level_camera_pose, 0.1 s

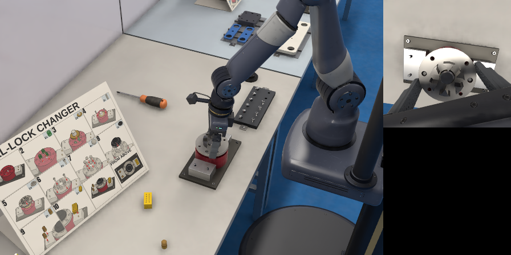R 66 990 1057, -13 99 0, 0 0 100, 99. Base. Camera 1069, 0 66 75, 100 0 0
R516748514487599500500500600099 B500500500

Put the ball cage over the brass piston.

R516748514487599500500500600092
